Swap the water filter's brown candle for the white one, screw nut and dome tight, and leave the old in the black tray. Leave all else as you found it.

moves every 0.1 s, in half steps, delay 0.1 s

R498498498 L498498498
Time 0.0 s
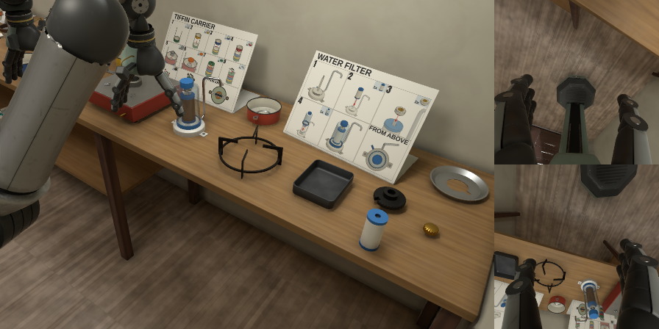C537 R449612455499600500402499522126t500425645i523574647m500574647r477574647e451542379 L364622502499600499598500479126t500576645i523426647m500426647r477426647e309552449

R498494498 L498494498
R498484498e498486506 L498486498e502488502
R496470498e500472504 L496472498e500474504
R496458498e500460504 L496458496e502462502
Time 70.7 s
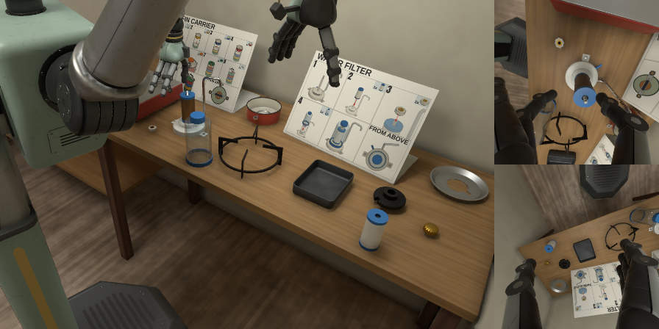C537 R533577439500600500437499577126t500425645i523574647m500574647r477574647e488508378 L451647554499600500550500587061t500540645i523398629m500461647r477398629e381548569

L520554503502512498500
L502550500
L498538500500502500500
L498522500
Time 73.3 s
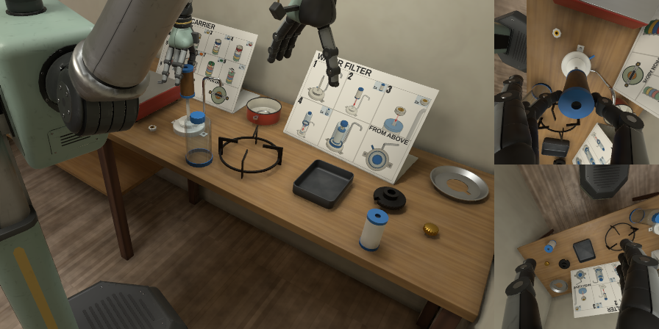C537 R533577439500600501437499577126t500425645i523574647m500574647r477574647e488508378 L456633555501600500541499591040t500530644i523414642m500472646r477418644e385543566

L516436531498474500500e509462476
L511468525498484500500i500503501r500502501
L503488512500494500500
Li500503501
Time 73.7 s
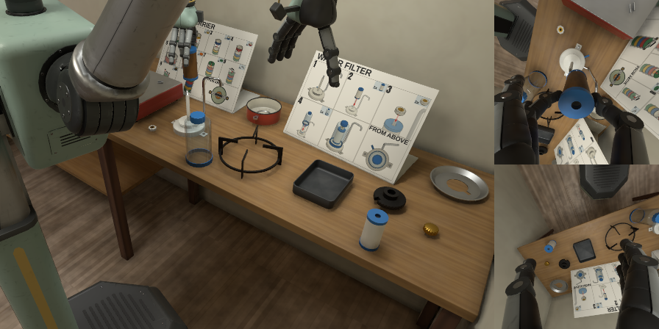C537 R533577439499600501437499577126t500425645i523574647m500574647r477574647e488508378 L459622559501600500526500597040t500530644i523417643m500472646r477421645e385534561

Li500504502
hold
hold
B501499497
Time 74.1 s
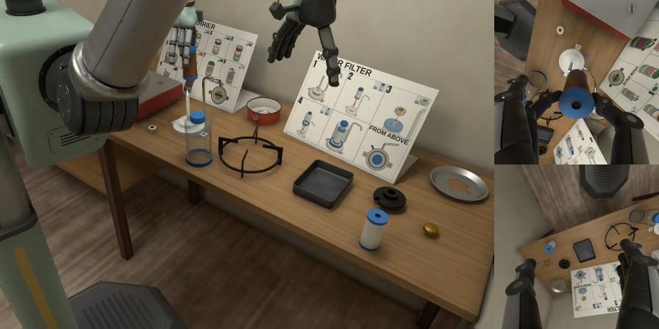C537 R533577439500600501437499577126t500425645i523574647m500574647r477574647e488508378 L459622560501600500526500597040t500530644i523421645m500472646r477422645e385534561

B503497489
L500498498 B507495477
B510491464
B514488452
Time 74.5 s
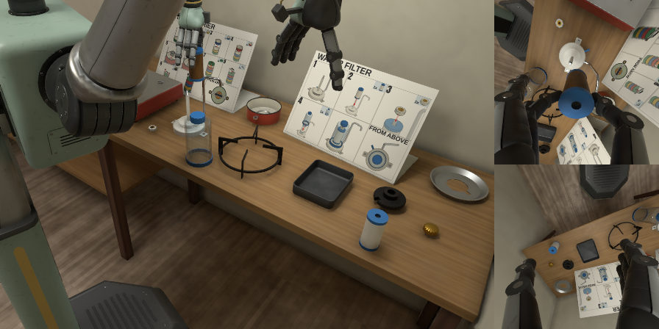C537 R535577432500600500441500580126t500425645i523574647m500574647r477574647e488508375 L467622557501600500530500595040t500530644i523422645m500472646r477422645e391534561

B516486443
B518484435
B519482430
B521481425
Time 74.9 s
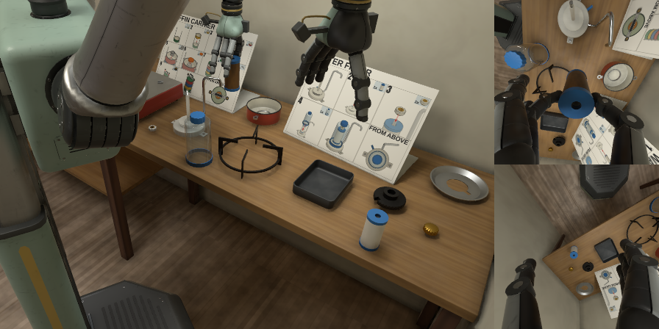C537 R543577406500600500456499590126t500425645i523574647m500574647r477574647e486508359 L498622540500600500547500588040t500530644i523422645m500472646r477422645e422534559

B522480422
B521481424
B520481426
B519482429
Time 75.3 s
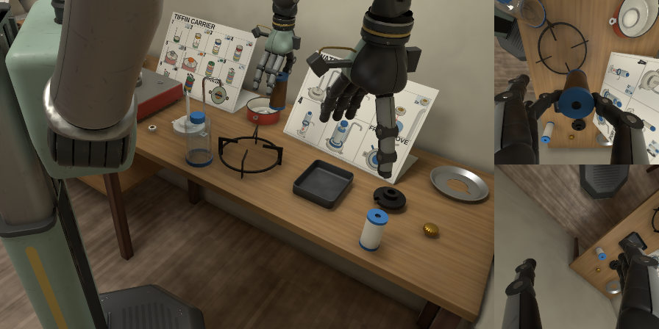C537 R546577370500600501477499597126t500425645i523574647m500574647r477574647e479508338 L532622512500600500566500575040t500530644i523422645m500472646r477422645e461534548

B518484436
B515487445
L496498502 B512489455
B509492467
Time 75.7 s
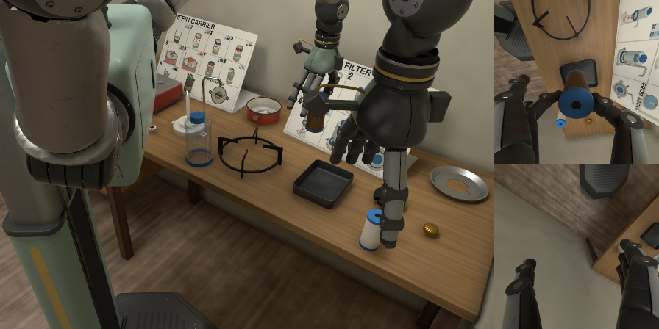C537 R541577342500600501495499600126t500425645i523574647m500574647r477574647e469508322 L554622483500600500578500562040t500530644i523422645m500472646r477422645e493534531

B506495480
B503498491
hold
hold
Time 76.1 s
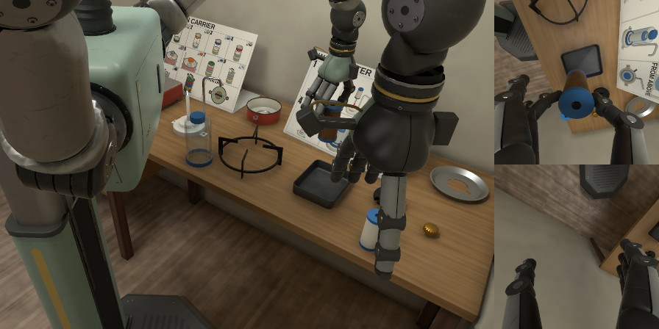C537 R539577334500600501501499600126t500425645i523574647m500574647r477574647e465508316 L559622475500600500581500558040t500530644i523422645m500472646r477422645e503534524

hold
hold
hold
hold
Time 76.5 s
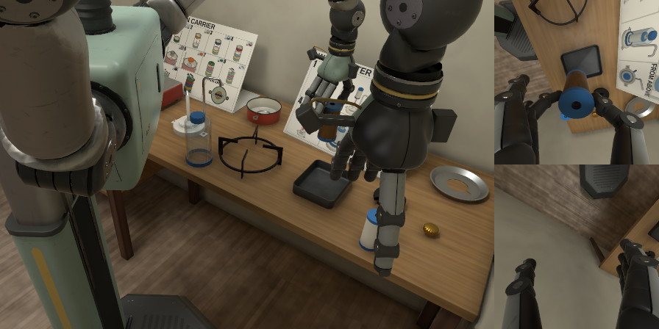C537 R539577335500600501501499600126t500425645i523574647m500574647r477574647e466508317 L559622475500600500581500558040t500530644i523422645m500472646r477422645e503534524

hold
hold
L510514507500494500500
L523536511500486500500
L525564511500480500500
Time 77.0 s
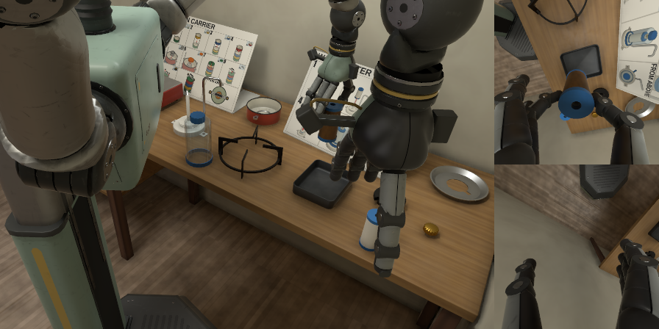C537 R539577335500600501501499600126t500425645i523574647m500574647r477574647e466508317 L560623476500600500580500559040t500530644i523422645m500472646r477422645e504534524

L519580509500476500500
L508586506500476500500
L502582504500476498500e524544499
L500572502500478498500e520538497
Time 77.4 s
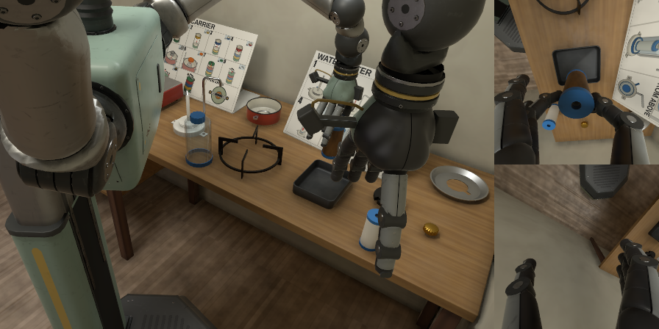C537 R539577335500600501501499600126t500425645i523574647m500574647r477574647e466508317 L564640477500600500570500572040t500530644i523422645m500472646r477422645e510544523

L498562500500482500500e518536497
L498552500500488500500e516532497
L498540500500492500500e512524497
L498520500
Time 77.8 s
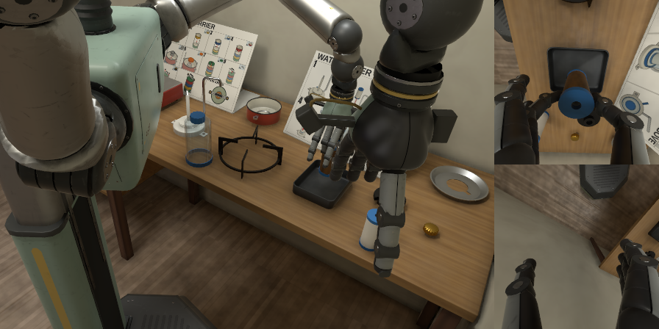C537 R539577335500600501501499600126t500425645i523574647m500574647r477574647e465508317 L565654478500600500559500581040t500530644i523422645m500472646r477422645e513551523

hold
hold
hold
hold
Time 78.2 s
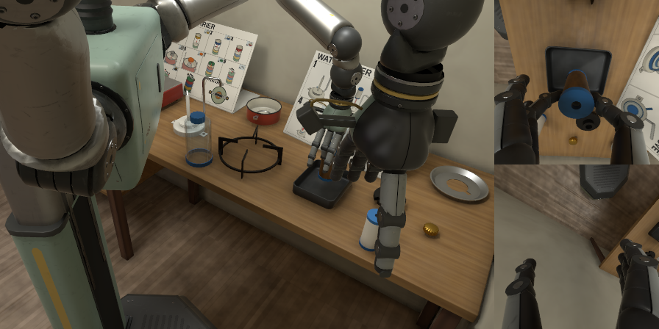C537 R539577335500600501501499600126t500425645i523574647m500574647r477574647e466508317 L565657478500600500558500582040t500530644i523422645m500472646r477422645e514553523

L498516500
L498534500500500498500e508532504
L498540502e510540503
L498538502e508536504
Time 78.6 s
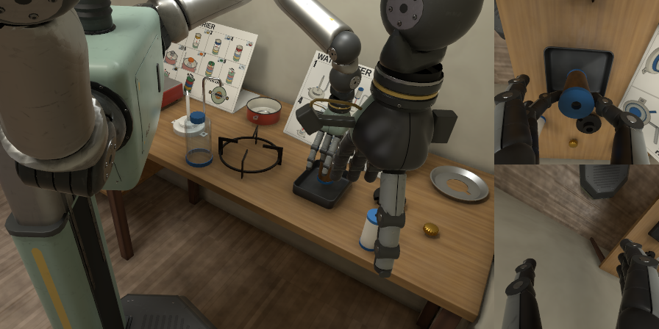C537 R539577335500600501501499600126t500425645i523574647m500574647r477574647e466508317 L565661477500600500558500582040t500530644i523422645m500472646r477422645e515556523

L498530500e508526498
L498520500e508516494
L498508500
hold
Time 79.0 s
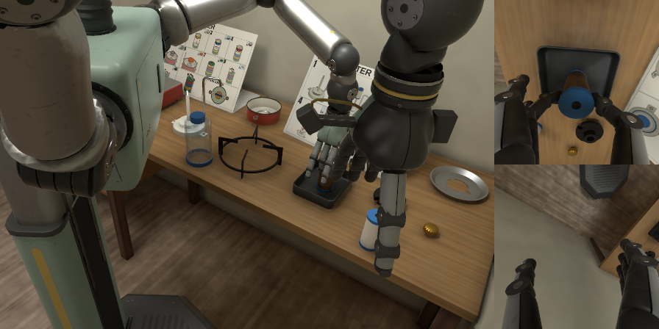C537 R539577335500600501501499600126t500425645i523574647m500574647r477574647e465508317 L565668478500600500558500582040t500530644i523422645m500472646r477422645e516562524

hold
hold
Lt500473490m500541481
L498500500500498500500t500490498m500516496
Lt500501500m500500501
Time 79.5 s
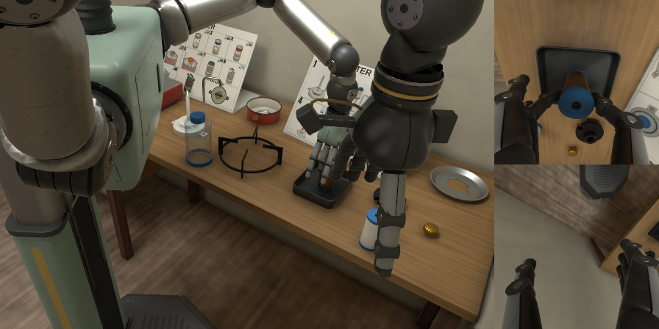C537 R539577335500600501501499600126t500425645i523574647m500574647r477574647e466508317 L565668478500600500558500582040t500530644i523422645m500472646r477422645e516562524

hold
Lm500500499
L498498500t500500499m500500499
L498478500t500502500m500498500
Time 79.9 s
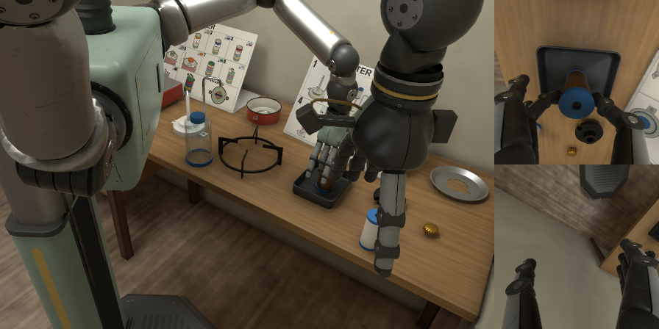C537 R539577335500600501501499600126t500425645i523574647m500574647r477574647e466508317 L565668478500600500557500582045t500532644i523422645m500469646r477422645e516562524

L498456496t500507500i500492496m500493500r500492496
L507444474t500512501i500486492m500488500r500486492
L517448447t500514500i500483489m500489500r500483489
L530466420t500507500i500487491m500494500r500487491
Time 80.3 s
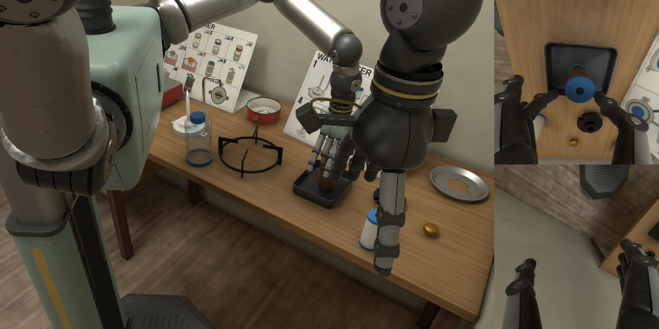C537 R539577335500600501501499600126t500425645i523574647m500574647r477574647e465508317 L567658472501600500557500582065t500542645i523410639m500459647r477410639e517557520

L539482402t500502500i500489492r500489492e541494406
L540492392i500493494e540500394
L540494392i500496496r500495496e534508392
L537498398i500498498r500497497e528516392
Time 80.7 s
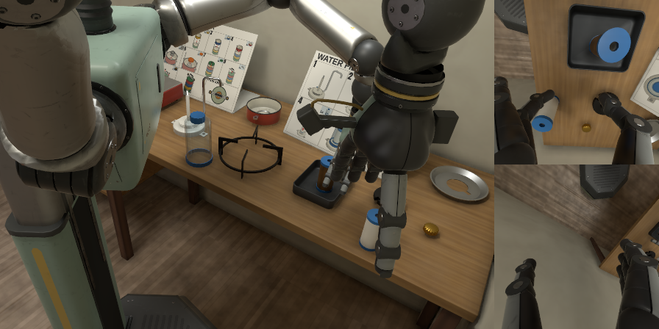C537 R539577335500600501501499600126t500425645i523574647m500574647r477574647e466508317 L574656453500600500557500582069t500544645i523400631m500458647r477400631e523556505

L533498406e520518395
L530500416e513518401
L526502429
L523504441
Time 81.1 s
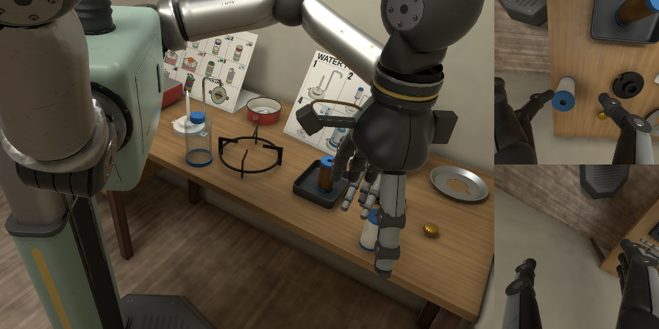C537 R539577335500600501501499600126t500425645i523574647m500574647r477574647e465508317 L582656433500600500557500582069t500544645i523398629m500458647r477398629e528559482

L516506455
L509502476
hold
hold
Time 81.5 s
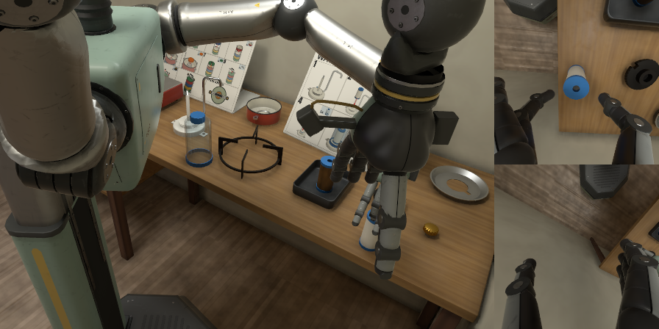C537 R539577335500600501501499600126t500425645i523574647m500574647r477574647e465508317 L585657424500600500557500582069t500544645i523398629m500458647r477398629e528563469

hold
hold
hold
L496518500t500496500m500504500
